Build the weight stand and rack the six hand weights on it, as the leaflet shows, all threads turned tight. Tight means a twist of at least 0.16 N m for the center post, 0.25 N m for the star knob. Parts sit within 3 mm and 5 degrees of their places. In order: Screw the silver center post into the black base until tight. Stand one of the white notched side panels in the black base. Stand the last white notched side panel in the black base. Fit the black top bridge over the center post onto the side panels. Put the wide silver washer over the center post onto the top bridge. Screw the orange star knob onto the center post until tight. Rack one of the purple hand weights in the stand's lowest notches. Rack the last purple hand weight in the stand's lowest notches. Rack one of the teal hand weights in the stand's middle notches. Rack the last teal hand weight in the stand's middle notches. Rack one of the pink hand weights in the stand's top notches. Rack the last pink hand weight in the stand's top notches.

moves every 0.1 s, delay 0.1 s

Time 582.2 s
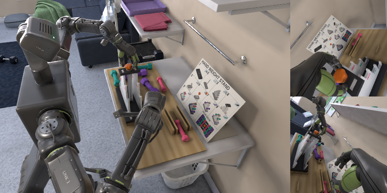C541 R502649405508588547515453587035t515522624i524572625m506572625r490540566l479539560e465638296 L473661501499600499401499515045t515484624i524423625m507423626r490460565l479461559e386623546

L500498500500452500500
L500499499500449500500
L500499499500448500500
L500499499501447500500t500494500i500506500m500507500
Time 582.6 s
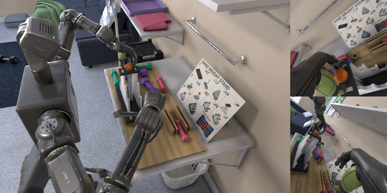C541 R502649406508588547515453587035t515522624i524572625m506572625r490540566l479539560e465637296 L473661501500600499416499446045t515484624i524423625m507423626r490460566l479461560e397612542

L500499499500446500500t500488500i500512500m500513500
L499499499500449500500t500488500i500512500e542477472
L498499499500469501500t501499500i499500500m499501499
L497500499500489501500t502493498i499501499m499503497r500500498l500500498
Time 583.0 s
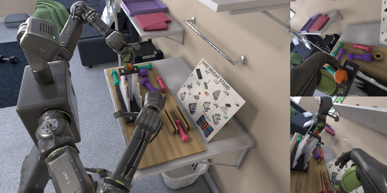C541 R502649405508588547515453587035t515522624i524572625m506572625r490540566l479539560e465637296 L474661501501600500479500402035t514479625i525430626m507429627r490460566l479461560e416599531

Lt503488497i498504498m499507496r500500497
Lt502487497i499506498l501500497
L498499500499504500500t501486497i499509498m500510497r500500497
L498500500499521501500r500500497l501499497
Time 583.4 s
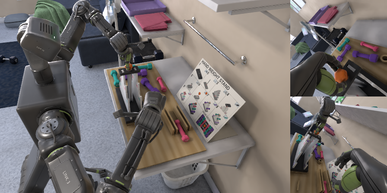C541 R502649405508588547515453587035t515522624i524572625m506572625r490540566l479539560e464637296 L474661501501600500489501401034t516477624i524428626m506428625r490460564l479461558e419598529

L498500500500540501500t499487497e470515521
L497499500500549500500r500500497l500500498
L497500500499551500500t499486497l500500498
L498500500499551500500r500499497l500500498e455537524
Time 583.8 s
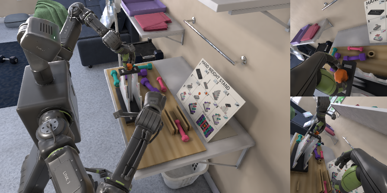C541 R502649405508588547515453587035t515522624i524572625m506572625r490540566l479539560e464638296 L474661501500600500443500418034t516477624i524429625m507428625r490460560l479460555e407605537

L498500500500551500500
L498500500500549500500r500499498l500499498
L498500500500547500500
L498500500499547499500
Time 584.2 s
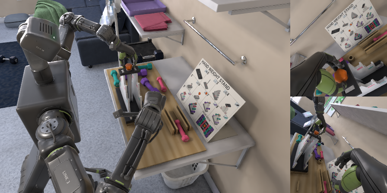C541 R502649405508588547515453587035t515522624i524572625m506572625r490540566l479539560e464637296 L474661501499600500402499479034t516477624i524429625m507428625r490459558l479460552e390620545

L498500500499547499500t499486497r500499499l500499499e490512502
L498500500499546500500
L499499500500546500500e513503501
L499500501500547500500r499498499
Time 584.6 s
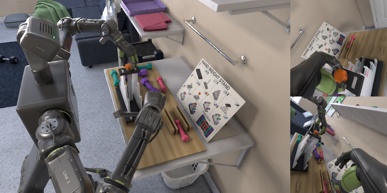C541 R502649405508588547515453587035t515522624i524572625m506572625r490540566l479539560e464637296 L474661501499600500412499547034t515477624i524429625m507428625r490458556l478459551e387626546

L499500501499549500500
L499499500499550500500
L499499500500550500500
L499499500500550500500t500492498i499504499m500505499e542490490
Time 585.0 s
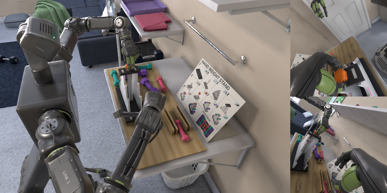C541 R502649405508588547515453587035t515522624i524572625m506572625r490540566l479539560e464637296 L474661502499600500467500594034t514477624i524429625m507428625r490457556l478458551e399625546

L499499500500550500500t500499500i500501500m500501500
L499499500500531499500t500502500i500498500m500498500
L499499500500493500500t500503500i500496500m500496500
L498499500500463500500t499504500i500494500m500494500r500501502l500501501e470503509
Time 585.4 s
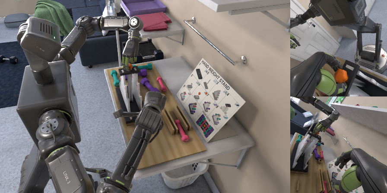C541 R502649405508588547515453587035t515522624i524572625m506572625r490540566l479539560e464638296 L474661502500600500531500595037t516480625i524428625m506428626r490457556l478458551e414623542

L497500501500453500500t500504500i500496500m500496500r500502505l500501504
L497499500500452499500t500502500r500501504l501502506
L499499499500452499500r500502506l500500504
L500499499500452500500r500501505l500500503e467505503
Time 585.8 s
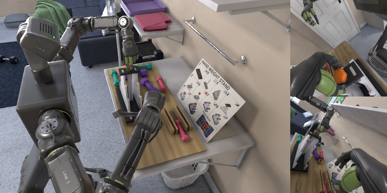C541 R502649406508588547514453587035t515522624i524572625m506572625r490540566l479539560e464637296 L473661502499600500468500595046t515484625i524423625m507423626r490458560l478460554e399625546

L499499499500452500500r500501504l500500502
L499499499500453500500
L499499499500454500500r500500502l501500501
L499499499500454500500l501500501
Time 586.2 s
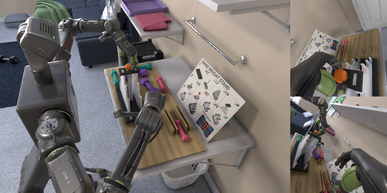C541 R502649405508588547515453587035t515522624i524572625m506572625r490540566l479539560e465638296 L473661502499600500418499557046t515483624i524423625m507423626r490460564l478460557e387627546

L499499499500454499500e507485497
L500498499500454499500
L500498499500453500500l500501501
L500499499500452500500e535467488
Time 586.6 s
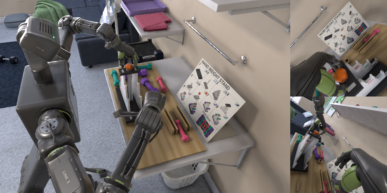C541 R502649406508588547515453587035t515522624i524572625m506572625r490540566l479539560e465637296 L473661501500600500401500483046t515483624i524423625m507423626r490460566l479460559e390622545

L500499499500452500500
L499499499500452500500t500491500i500508500m500509500
L499499499500452500500t500488500i500512500m500512500e543470475
L499499500500458500500t500488500i500512500m500512500
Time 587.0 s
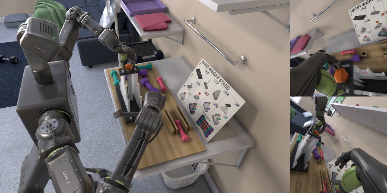C541 R502649405508588547515453587035t515522624i524572625m506572625r490540566l479539560e465638296 L474661501500600500438500421042t515482625i524425625m507424626r490460566l478461559e406608539

L498499500500476500500t501499499i499500499m500500498
Lt503492497i498501498m499502497r500500498l501499498
Lt504487496i498503498m499504497r500500497
L498499500500500500500i499506499m500506498l501499497
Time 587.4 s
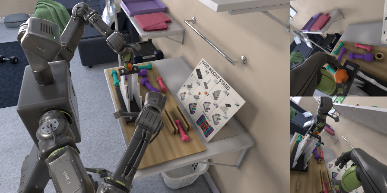C541 R502649405508588547515453587035t515522624i524572625m506572625r490540566l479539560e464638296 L474661501501600500473500404035t514478624i524428625m506427625r490460566l478461559e416602533

Lt501488498i499508499m500507499r500500497
L499498500500504500500t500483496i499511498m500510497r500500497l500500498
L499498500500517500500t501475493i498515497m500513496l500500498
L499499500499529500500t501474492i498515496r500500497l500500498
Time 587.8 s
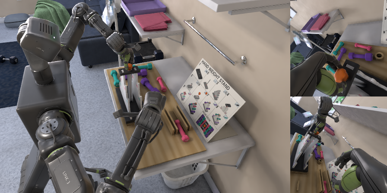C541 R502649405508588547515453587035t515522624i524572625m506572625r490540566l479539560e464638296 L474661501500600500471500404033t516477624i524428625m506428625r490460562l479460556e415603533

L499499500499534500500t501473491i498516496m500514495l500499498e471516517
L499499500500536500500r500499497l500499498
L499499500500539500500i498515496r500499497l500499498
L499499500500543500500
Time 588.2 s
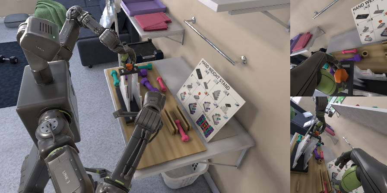C541 R502649406508588547514453587035t515522624i524572625m506572625r490540566l479539560e464637296 L474661501500600500429500429032t516476624i524429625m506429625r490459559l478459553e404610540

L499499499500545500500
L499499499500545500500r500499499l500499499
L499499499500545500500e477520505
L499499499500545500500
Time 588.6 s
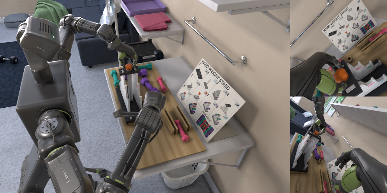C541 R502649406508588547515453587035t515522624i524572625m506572625r490540566l479539560e464637296 L474662502499600500402499479032t517476624i524429625m506429625r490459557l478459552e390623546

L499499498500545500500t496473491m500512496r500499499
L498499498500542499500
L498499498500531499500t491473491
L499499499500500500500
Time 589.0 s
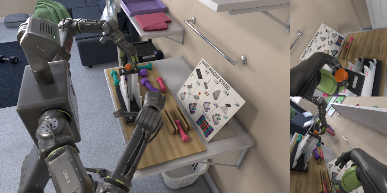C541 R502649406508588547515453587035t515522624i524572625m506572625r490540566l479539560e465638296 L474661502500600499413500550031t523476624i523429625m505431625r490457556l478458551e387628546

Lt487473491
hold
hold
Lt489473491m502512496
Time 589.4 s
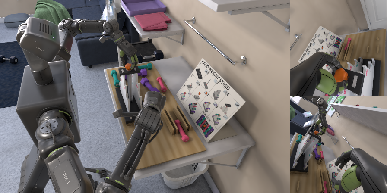C541 R502649405508588547515453587035t515522624i524572625m506572625r490540566l479539560e464638296 L474661502500600499413500549031t520476624i523429625m505430625r490457556l478458551e387628546

Lt491474491m501512496
L499498500t494488497i500507499m501506499
Lt499500500i500499500m499500500
L499497500t500502500i500498500m499498500
Lt499504500i500496500m499496500
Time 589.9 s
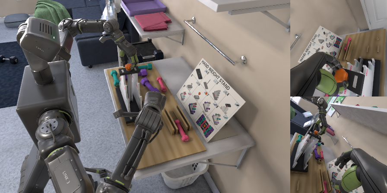C541 R502649405508588547515453587035t515522624i524572625m506572625r490540566l479539560e465638296 L474661502499600500413500549034t522477624i524428625m505429625r490457556l478458551e387628546

L498497500t497511500i500490500m500489500r500501502l500501502
L499497499t495512500m501491500r500501504
L499490499t495507500i500495500m502494500r500503505l501502505
L499478500r500501506l501501503
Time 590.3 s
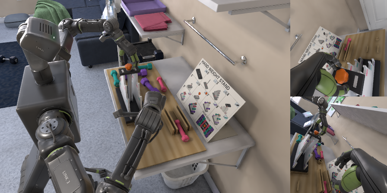C541 R502649406508588547515453587035t515522624i524572625m506572625r490540566l479539560e465638296 L474660502499600499413500550054t518488624i524418625m505419625r490458559l478459553e387628546

L499473500t498499500l501502505
L499474499r500500504
L498482499
L499492500r500500502l500500502
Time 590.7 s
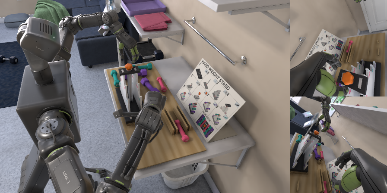C541 R502649405508588547515453587035t515522624i524572625m506572625r490540566l479539560e465638296 L474649502500600499413500550055t515488624i524418625m506419625r490460564l479461558e389624546

hold
hold
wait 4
L499500499
hold
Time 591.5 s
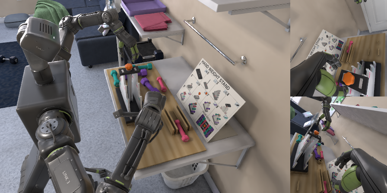C541 R502649405508588547515453587035t515522624i524572625m506572625r490540566l479539560e465638296 L474649502500600499413500550055t515488624i524418625m506419625r490460566l479461560e390624546

hold
hold
B500504500
B500516500
B501530499
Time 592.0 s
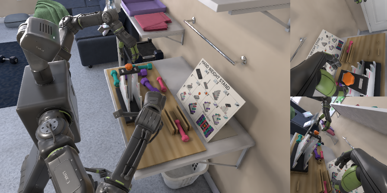C541 R502649405508588547515453587035t515522624i524572625m506572625r490540566l479539560e464638297 L474649502499600499413500550055t515488624i524418625m506419625r490460566l479461560e389624546

B501542499
B501548500
B500548500
B500541500
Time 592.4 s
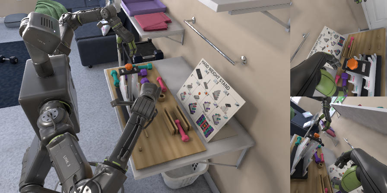C541 R498649418508588547515452587035t515522624i524572625m506572625r490540566l479539560e460637313 L470649515499600500413500550054t515488624i524418625m506419625r490460566l479461560e384624562

B501530499
B501515500
hold
hold
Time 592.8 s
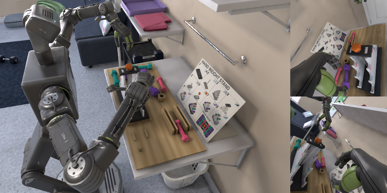C541 R493649437508588546515453587035t515522624i524572625m506572625r490540566l479539560e455638326 L465649533500600499413500550054t515488624i524418625m506419625r490460566l479461560e382623576

hold
hold
hold
hold
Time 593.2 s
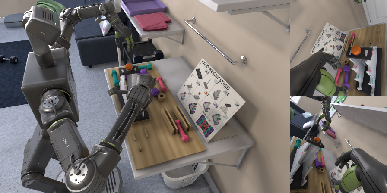C541 R494649434508588547515452587035t515522624i524572625m506572625r490540566l479539560e456638325 L466649530499600500413500550054t515488624i524418625m506419625r490460566l479461560e381624575

hold
hold
hold
L500501499500499500500t500499500i500501500m500501500
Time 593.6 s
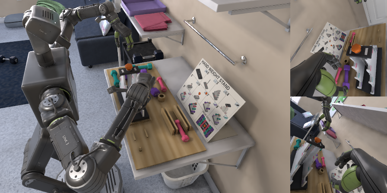C541 R493649435508588547515453587035t515522624i524572625m506572625r490540566l479539560e456638326 L466649531500600499413500550054t515488624i524418625m506419625r490460566l479461560e381624575

L506511501500495501500t500495500i500505500m500505500
L514522503501489502500
L521531504502484502500t500495500i500505500m500505500
L525537505502482502500t500496500i500504500m500504500
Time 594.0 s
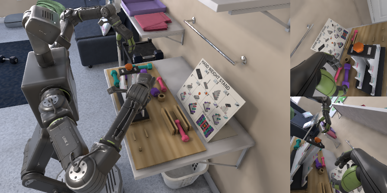C541 R494649435508588547515453587035t515522624i524572625m506572625r490540566l479539560e456638326 L468653531498600499411499545049t515486624i524421626m506421625r490460566l479461560e383624575

L526540505501481502500i500502500m500502500
L527541505501480503500t500488498i499507499m500506498r500500498l500500498e526495496
L527541506501479503500t500496499i500503499m500502499r499500500l501500500
L527541506501479502500t500501500i500499500m500499500r500500501
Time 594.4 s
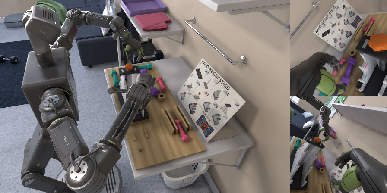C541 R494649435508588547515453587035t515522624i524572625m506572625r490540566l479539560e456638326 L481672534493600500401493515038t515479624i523427625m506427625r490460565l478461559e393623574

L527542506500479502500i501497501l500500501
L528542506500479503500m500498501
L528542506500479503500e540505486
L527541506500480502500
